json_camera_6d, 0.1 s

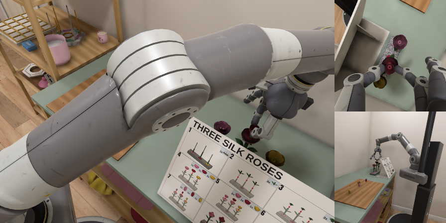R 261 42 684, -23 60 77, 27 -72 64, 24, tips 0 -26 175, 30 99 175, 0 22 177, -30 95 176. Camera 764, 3 -67 -74
{"arm": {"position": [0.261, 0.042, 0.684], "rotation": [-0.936, -0.352, -0.007, 0.266, -0.720, 0.641], "gripper": 0.024, "thumb": [0.000, -0.026, 0.175], "index": [0.030, 0.099, 0.175], "middle": [0.000, 0.022, 0.177], "ring": [-0.030, 0.095, 0.176]}}

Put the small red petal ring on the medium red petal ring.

{"arm": {"position": [0.260, 0.047, 0.691], "rotation": [-0.936, -0.352, -0.007, 0.266, -0.720, 0.641], "gripper": 0.010, "thumb": [0.000, -0.019, 0.173], "index": [0.030, 0.099, 0.175], "middle": [0.000, 0.010, 0.174], "ring": [-0.030, 0.095, 0.176]}}
